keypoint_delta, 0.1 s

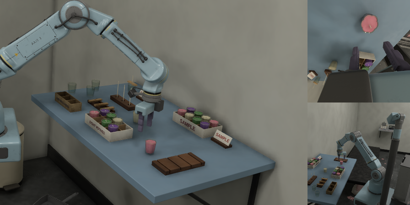R 59 709 1677, 0 100 0, -48 0 -88, 53. Base. Camera 806, 4 35 94, 99 -11 0

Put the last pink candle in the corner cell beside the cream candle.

R522505479502500500497500502 B500500500
